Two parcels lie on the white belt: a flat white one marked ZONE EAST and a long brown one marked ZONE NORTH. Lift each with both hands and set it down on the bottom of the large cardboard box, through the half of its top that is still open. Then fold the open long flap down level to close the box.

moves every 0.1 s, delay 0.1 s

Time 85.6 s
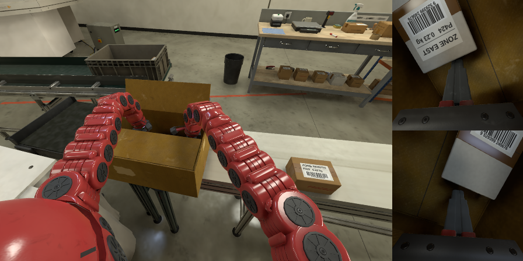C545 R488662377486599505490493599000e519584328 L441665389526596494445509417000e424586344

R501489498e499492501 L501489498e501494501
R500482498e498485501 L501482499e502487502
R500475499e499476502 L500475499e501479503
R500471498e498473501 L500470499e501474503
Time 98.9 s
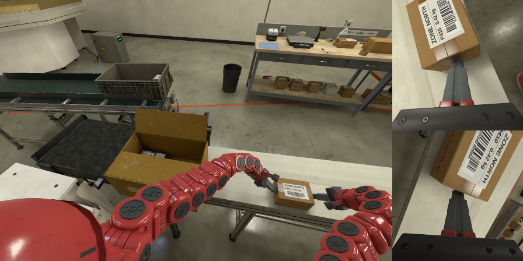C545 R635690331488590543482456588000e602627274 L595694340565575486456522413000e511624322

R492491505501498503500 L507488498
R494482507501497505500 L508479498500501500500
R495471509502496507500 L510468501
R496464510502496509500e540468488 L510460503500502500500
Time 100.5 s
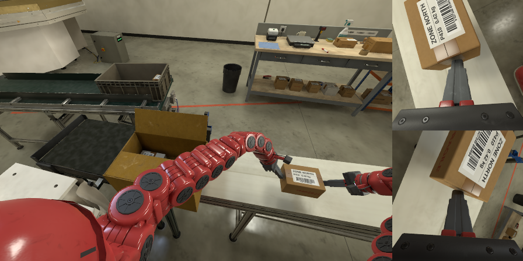C545 R637667337473586543484452587000e621608271 L597670347560579487454521414000e515603328

R489445518498497508500 L503445509501501504500
R474452520497498507500 L488452511501501504500
R458461522496498505500e493458521 L472461512501500504500
R443472521495498505500 L458470513501500504500
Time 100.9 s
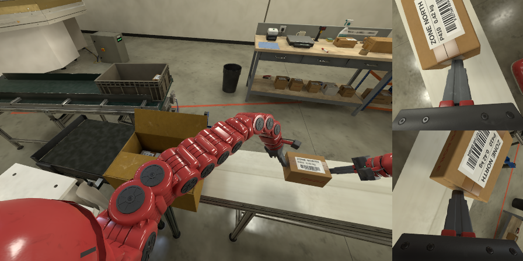C545 R635651342466586539486454588000e627592276 L595653352554583489452519414000e518587331

R438478519494498504500e487482514 L453476512500500503500e465492511
R437482518494498504500 L451480512500501503500
R437484519494498504500e474480523 L452483512500500502500e461512510
R436486519495498504500e473479524 L451484512500501502500e462507509
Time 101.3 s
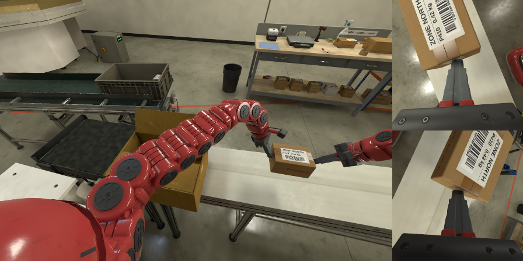C545 R618643349464587532487461591000e621583281 L577645358548587490452517414000e506580334

R436487518495499504500e483488515 L451485512499500501500e462506508
R435487517495499504500 L450486512499501501500
R435486518495498503500e471504527 L451486511499501501500
R435489517495498503500 L450489511500500501500
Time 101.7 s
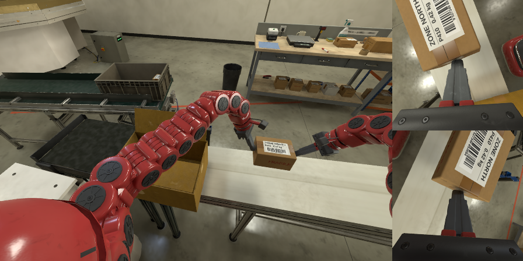C545 R599639355462589527487467593000e611577287 L558641364545589491452516414000e491580336

R435490518496498504500 L450491510500500501500
R435490517496499504500 L450489511500500501500
R434490516497498504500e479497520 L449490510499501501500e466493507
R434491516497499503500 L450492510499501501500
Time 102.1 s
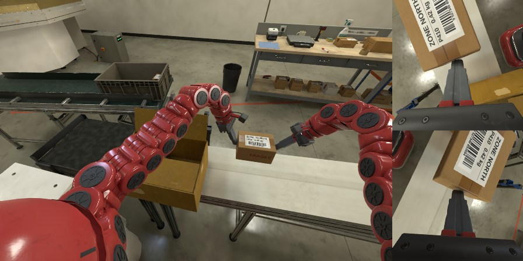C545 R580635361461590521487472595000e601575296 L539637369541591493452515413000e478579338

R435492516497498503500 L450492510
R435494516 L450494511500501500500
R434495515498499503500 L450495510500501500500
R434496514 L450497510500501500500
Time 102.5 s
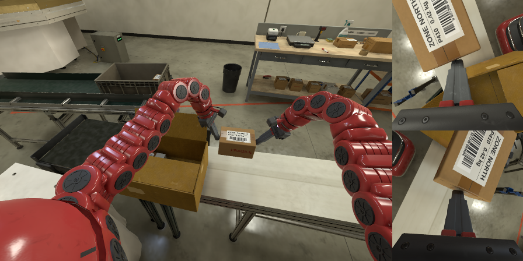C545 R560634366460590517487476596000e590572304 L520635374538592493452513413000e466578339

R434497512 L450497509499501500500
R435499512500500501500 L450499508499502500500
R435501511500500499500 L451501508
R435502509500500498500 L450504506500502500500
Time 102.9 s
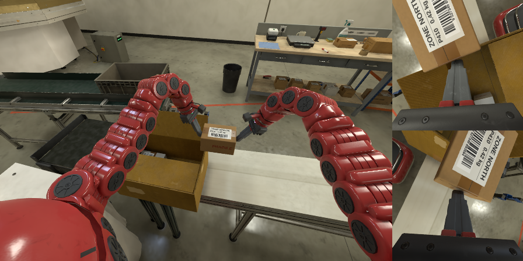C545 R541634371461591516487478597000e578570310 L500635379536593493452512413000e454578340

R435504507500500498500 L450505505
R435505507500501497500 L451506505500503499500
R436505506500501496500 L452507505
R436506505500502495500 L452509504499503499500
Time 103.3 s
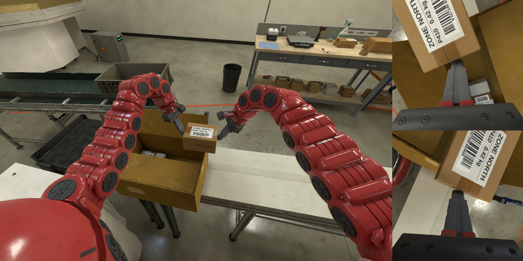C545 R521636374466593515487480597000e562567316 L480637383534594493450512414000e443580341

R437508505500502495500 L453510503499503499500
R438509505500502494500 L453511503500503499500
R439511503499502493500e442532517 L455513503500503499500e470471505
R444517502498502492500e442545517 L460520501
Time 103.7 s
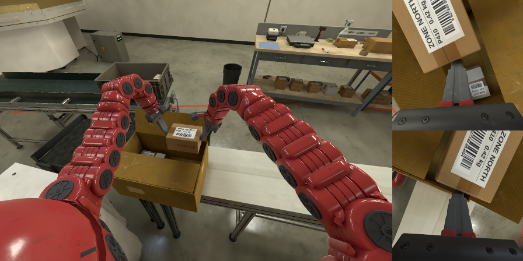C545 R502639377475596514488483598000e542565321 L461641386533594493449512415000e432582342

R452525503498503493500e443544515 L467525499499502497500
R465531502496502495500e450529515 L480527497499502493500e484509507
R479528500495501498500 L495526497498502490500e490520510
R488522499494500501500 L505524496497501488500
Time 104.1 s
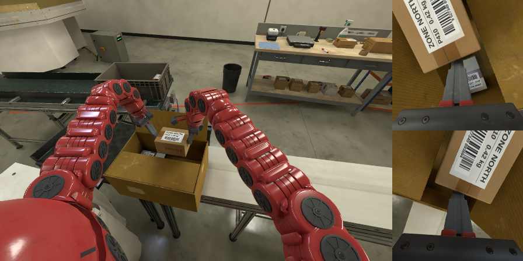C545 R489648378486599509489490599000e523576326 L449650387536593492447512416000e424578343

R493517497495500502500 L509519495498501490500e497523509
R493509497e486512504 L509511495e499516505
R493501498e491509502 Le503507504
R493498498501499502500e494509500
